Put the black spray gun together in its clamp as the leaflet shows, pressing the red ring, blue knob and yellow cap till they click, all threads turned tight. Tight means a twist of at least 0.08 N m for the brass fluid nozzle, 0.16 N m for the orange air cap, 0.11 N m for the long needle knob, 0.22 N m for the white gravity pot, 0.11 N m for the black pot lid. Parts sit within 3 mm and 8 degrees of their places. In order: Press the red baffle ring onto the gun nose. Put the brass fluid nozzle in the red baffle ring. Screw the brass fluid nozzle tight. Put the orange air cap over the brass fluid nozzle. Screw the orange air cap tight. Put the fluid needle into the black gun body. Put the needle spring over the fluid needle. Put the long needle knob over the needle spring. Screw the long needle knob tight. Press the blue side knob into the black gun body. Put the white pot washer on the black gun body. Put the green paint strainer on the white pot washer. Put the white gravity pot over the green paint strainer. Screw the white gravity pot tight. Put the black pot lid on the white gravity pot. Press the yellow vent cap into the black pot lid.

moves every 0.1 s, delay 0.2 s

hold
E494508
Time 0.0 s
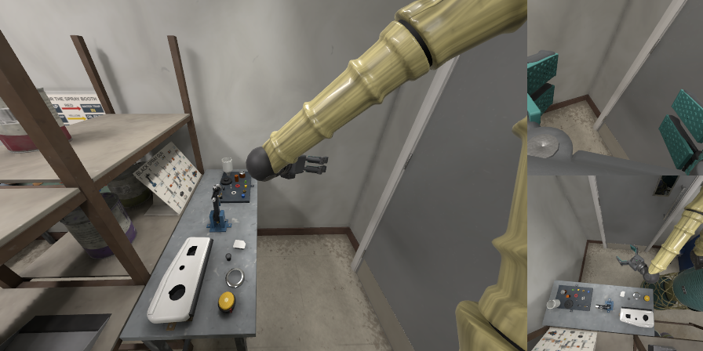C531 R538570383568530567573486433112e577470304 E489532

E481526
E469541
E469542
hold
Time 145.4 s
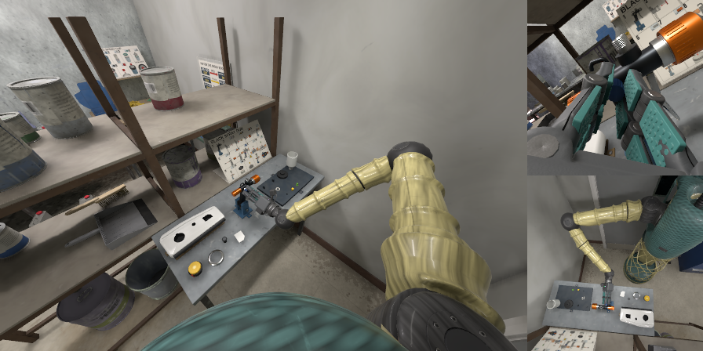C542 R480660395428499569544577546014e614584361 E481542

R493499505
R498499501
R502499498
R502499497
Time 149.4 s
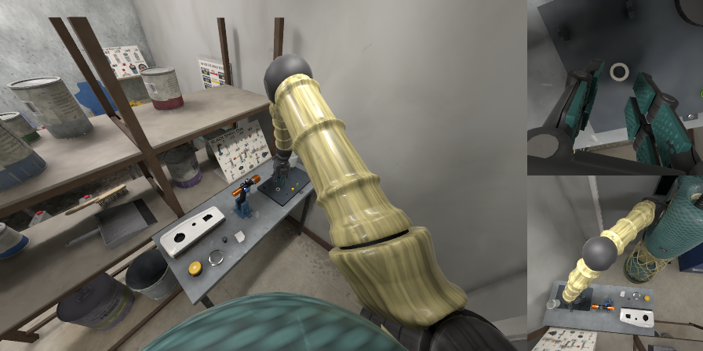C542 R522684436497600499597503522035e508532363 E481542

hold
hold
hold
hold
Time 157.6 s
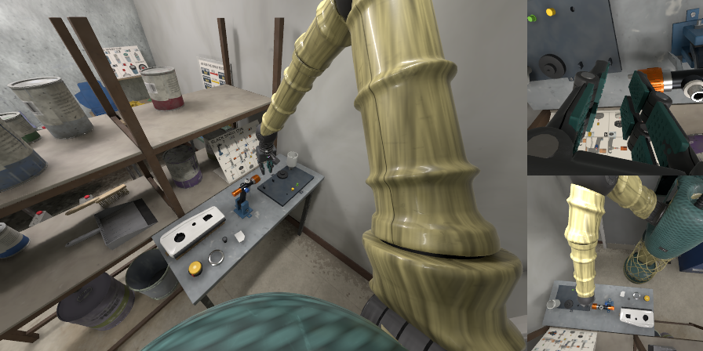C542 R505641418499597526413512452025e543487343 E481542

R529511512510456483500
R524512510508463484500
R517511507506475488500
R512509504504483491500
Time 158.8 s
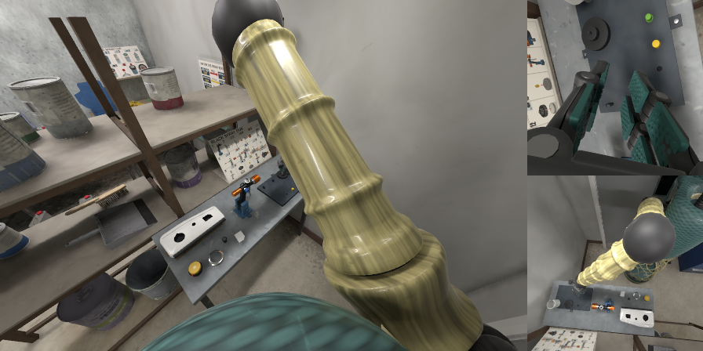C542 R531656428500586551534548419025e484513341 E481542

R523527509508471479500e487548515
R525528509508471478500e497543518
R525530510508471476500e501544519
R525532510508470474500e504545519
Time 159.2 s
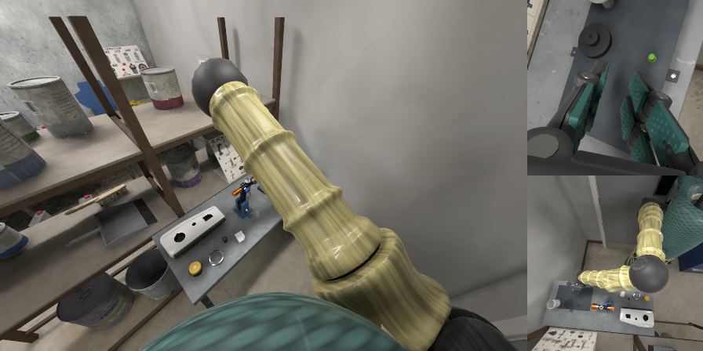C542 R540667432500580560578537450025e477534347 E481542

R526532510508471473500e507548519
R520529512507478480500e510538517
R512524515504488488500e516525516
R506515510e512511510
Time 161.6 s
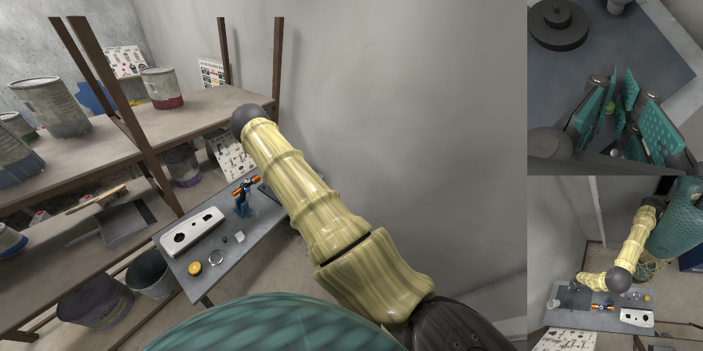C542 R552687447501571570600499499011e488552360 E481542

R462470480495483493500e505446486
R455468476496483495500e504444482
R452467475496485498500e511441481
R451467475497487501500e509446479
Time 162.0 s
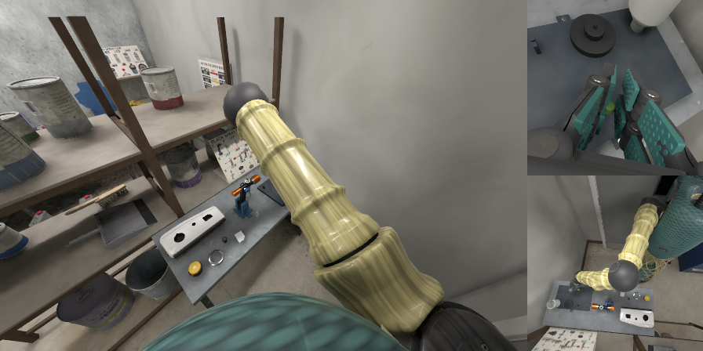C542 R540675440494575566598491520011e488532354 E481542

R451466476498487502500e505451476
R451466476498487502500e514451478
R451466475499487503500e515454477
R452466475499487504500e508460475
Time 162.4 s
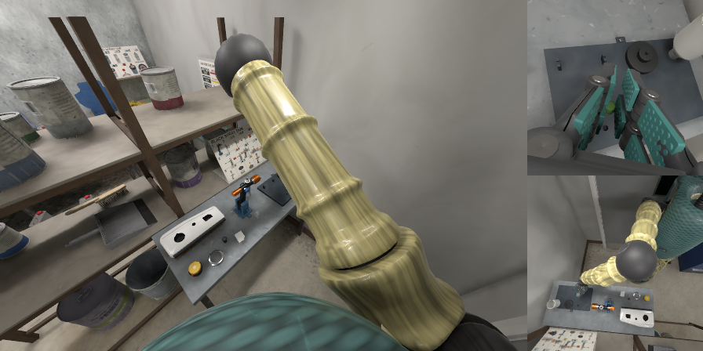C542 R517659428480577561591492540011e490511344 E481542

R451467475500487504500e503466473
R450466475500486504500e504467473
R451467475500486505500e521464479
R455468477501486505500e527466484
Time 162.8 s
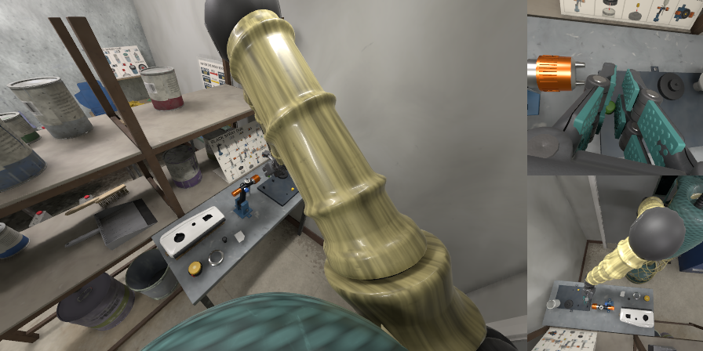C542 R499646419467575557584496554011e491496332 E481542

R461473479502486505500e519475486
R471489485501489504500e508490495
R481504491500493502500e501503504
R491508497500496501500
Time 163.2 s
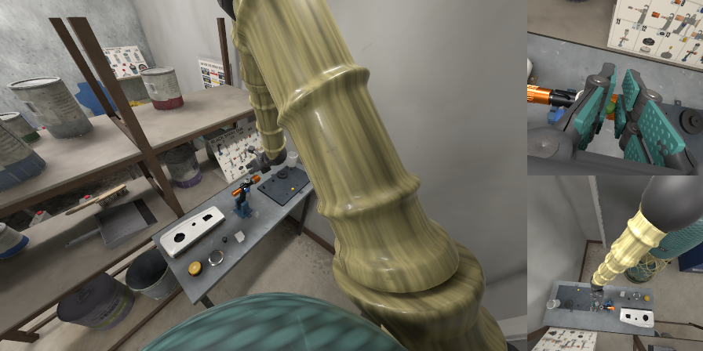C542 R480634409451572550571499570011e497486326 E481542

hold
hold
hold
hold
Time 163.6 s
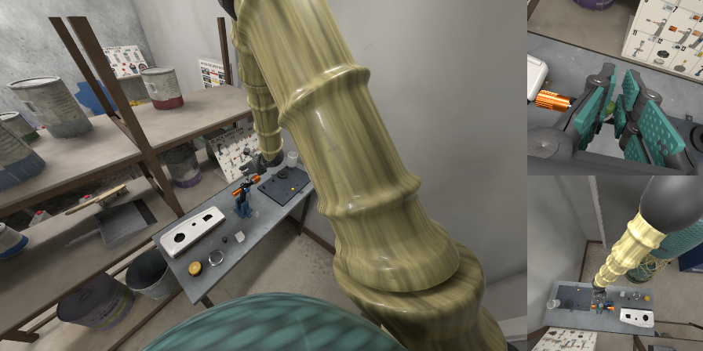C542 R478637408449571548568500573011e497487327 E481542

R499500500
R499500500
R499499499
hold
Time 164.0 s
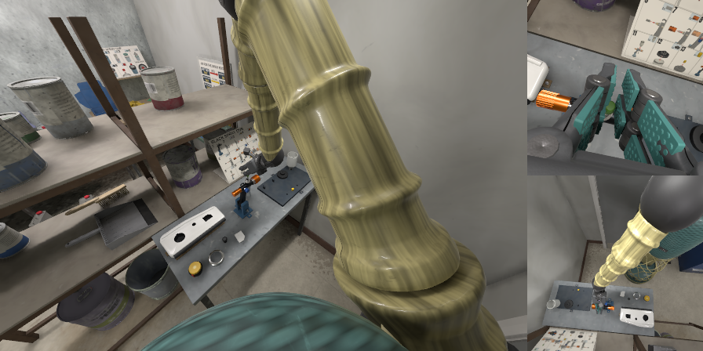C542 R478636408449571548569500573011e497487327 E481542

hold
hold
R499501500
R498502501
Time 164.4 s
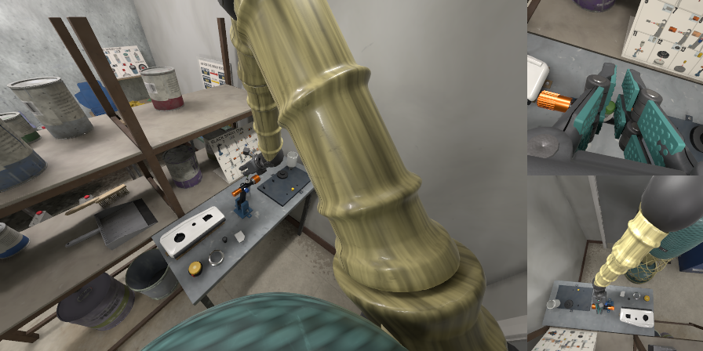C542 R477636408449571548569500573011e497487327 E481542

R498504501
R499506500
R500506500
R500506500500500501500
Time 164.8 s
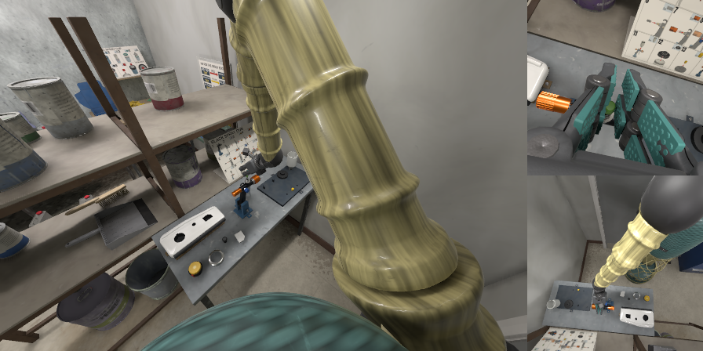C542 R477638408449571548569500573011e495489328 E481542

hold
hold
R500500500
hold
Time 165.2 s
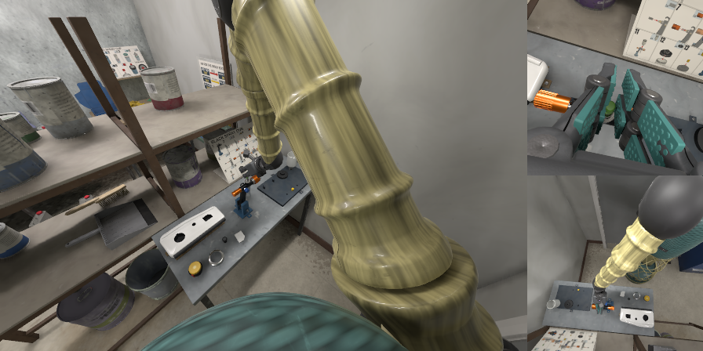C542 R477640408448571548568501573011e495490329 E481542

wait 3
R501499499
hold
R500500500
hold
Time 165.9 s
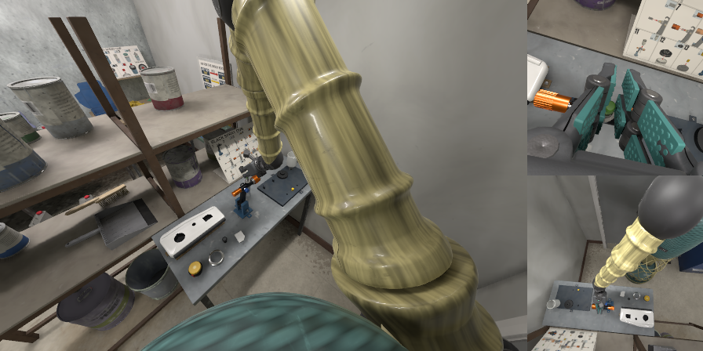C542 R477639408448571548568501573011e495490329 E481542

hold
R500502500
R500505499
R500506500
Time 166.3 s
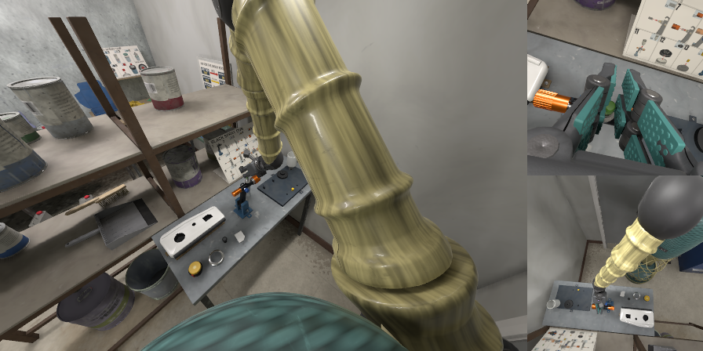C542 R477640408448571548568501573011e495490329 E481542

R500505500
R500503500
hold
hold
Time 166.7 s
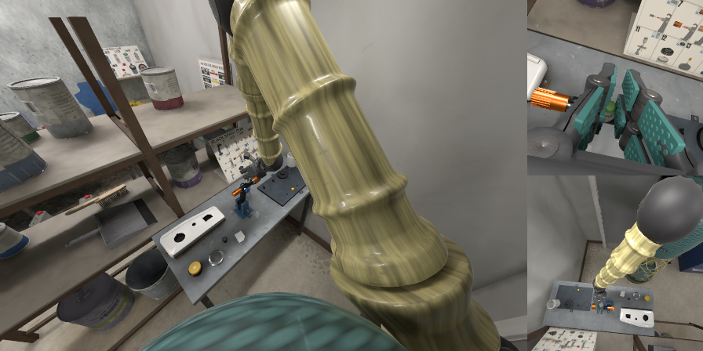C542 R477642408448571548569501573011e494492330 E481542

R500500500500500500514
hold
hold
hold
R501498499500500499540
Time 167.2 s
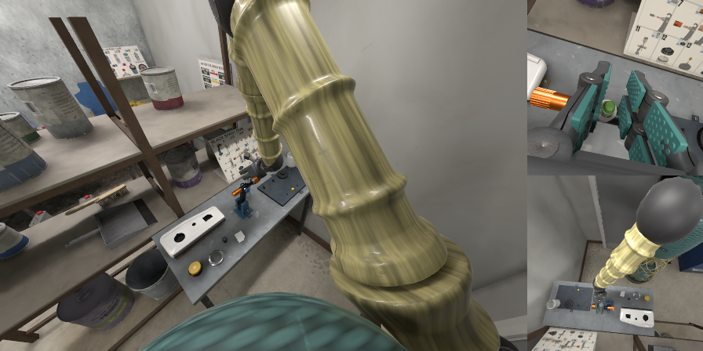C542 R477642408448571548569501573025e494492330 E481542

R507492497500501499540
R515485498501503498540e506486489
R525484513501508494523e501489489
R532489531501512490500e493498492
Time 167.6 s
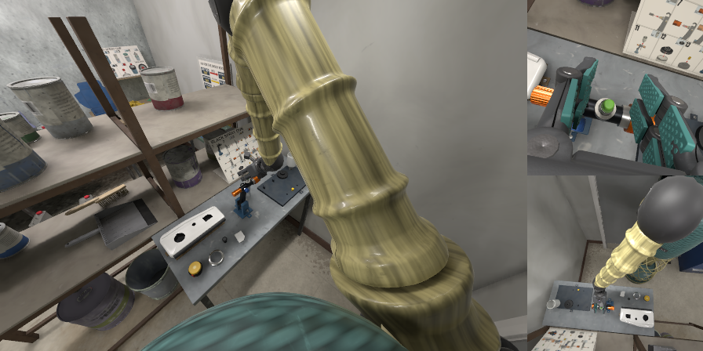C542 R481639408450571549570499571077e495489328 E481542

R534496543502514487500e487507498
R536501547502516485500
R538505547500517484500
R538509546499518484500
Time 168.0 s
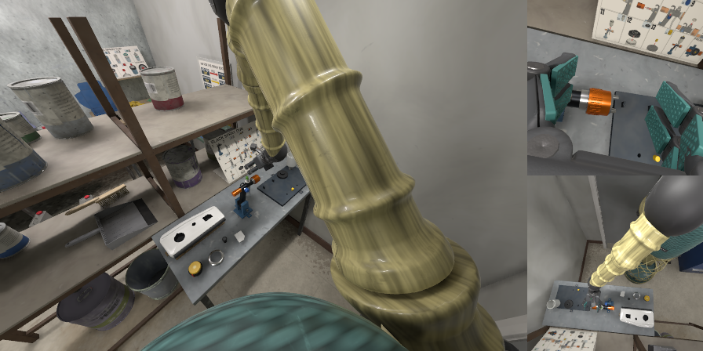C542 R493636422470576557580487559084e492491327 E481542

R538512546499520486500
R537514546498521488500
R537514545496522492500
R538514544495524495500e540521539
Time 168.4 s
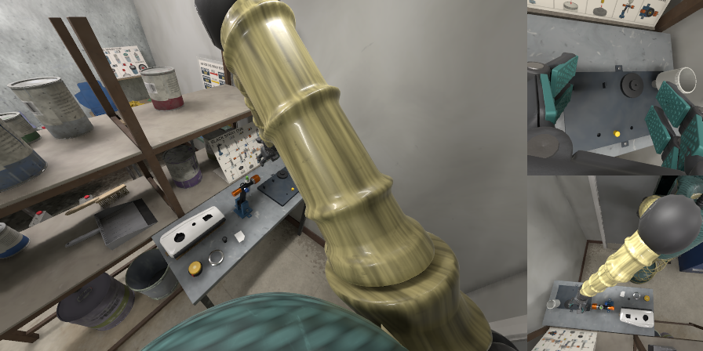C542 R510641441503581559588470537084e492500336 E481542

R539514544494526499500e547526541
R536515544493526503500e555530542
R534513542492526508500e562532540
R533513539492525511500e562537536
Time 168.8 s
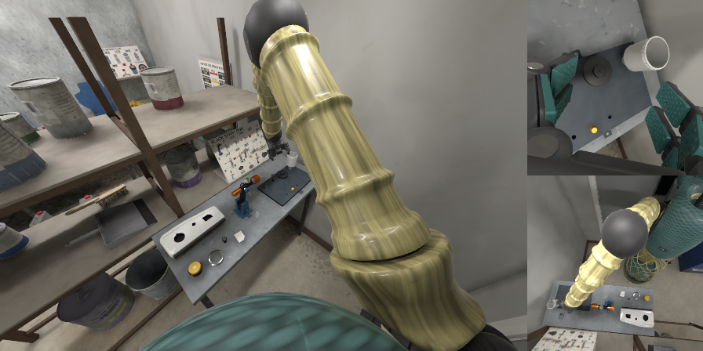C542 R525647461526585546594468506084e514510354 E481542

R531512536490525513500
R528512534489525516500
R523510530488523519500
R519510524487521520500
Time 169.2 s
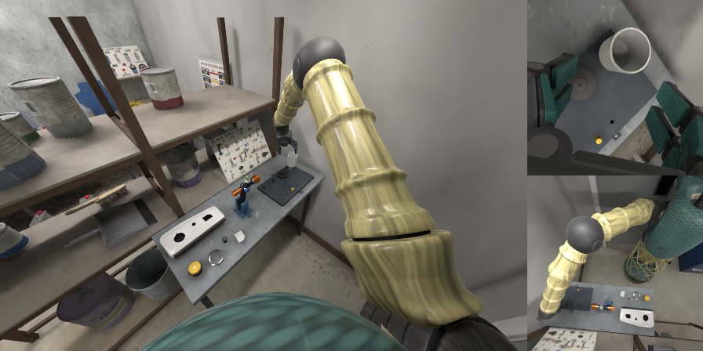C542 R539652477525594522595482473084e540529369 E481542

R514513517490516517500
R508518509494509511500
R502515503497504506500
hold
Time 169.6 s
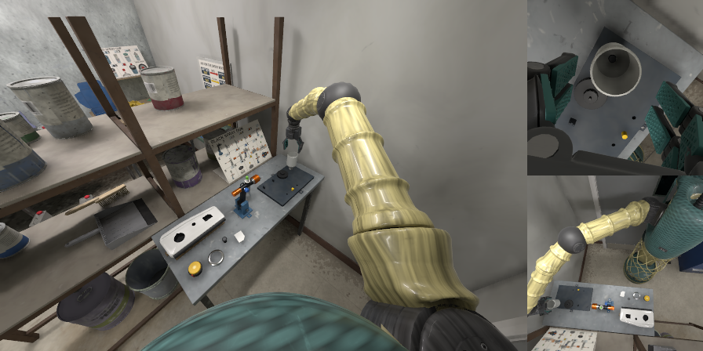C542 R547659486502600500586499448084e554552376 E481542

hold
hold
R499500500
hold
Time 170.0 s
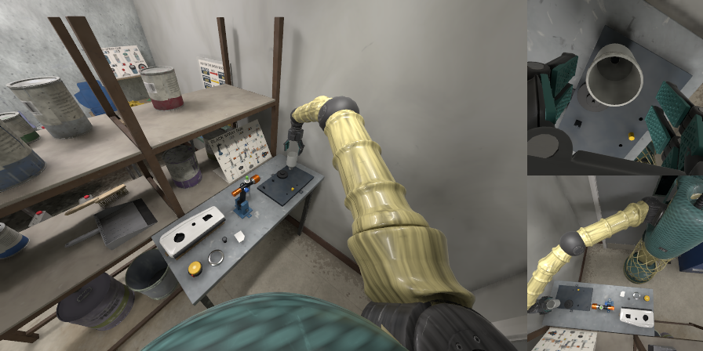C542 R547660487500600500585500447084e555555377 E481542

R499502500
R499508500
R499516499
R500520500
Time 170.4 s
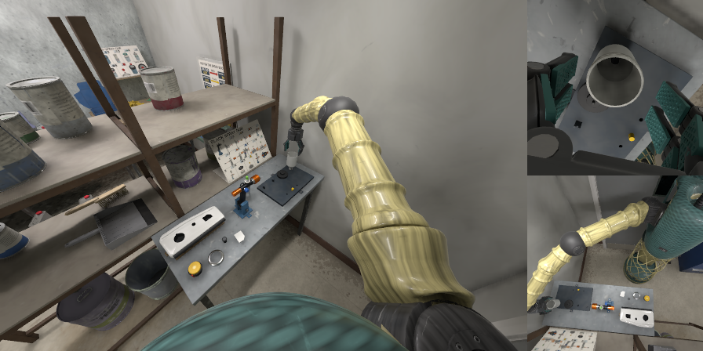C542 R547661487500600500585500447084e555557377 E481542

R500520500
R499518499
R499514499
R499507499
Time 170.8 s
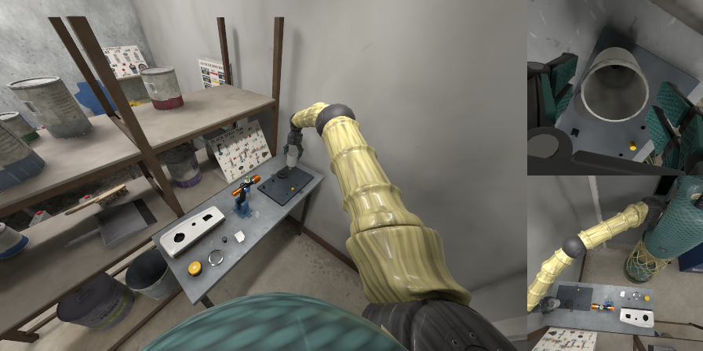C542 R547670487500600499585500447084e554563377 E481542

R499501500500500500460
R499499500500500500460
R500500499500500500460
R500499499500500500460
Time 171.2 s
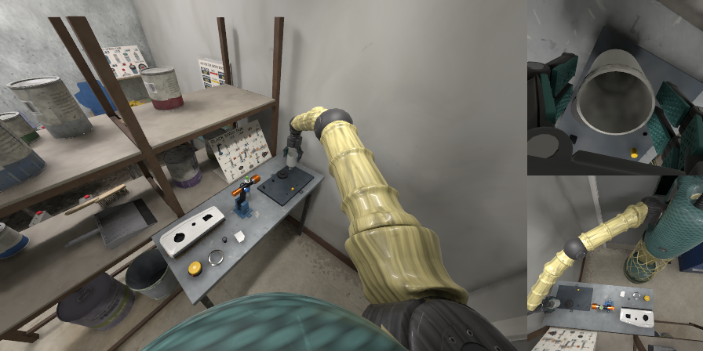C542 R547673487500600499585500447080e554565378 E481542

R500500499500500500490
R499500500500500500490
R499497500500500500490
R499490500
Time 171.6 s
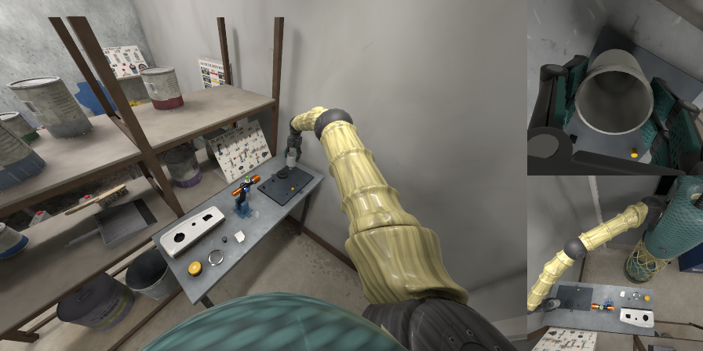C542 R547673487500600500585500447065e554565378 E481542

R499482498
R496476494500498500500
R490474488500496500500
R480474477500493499500
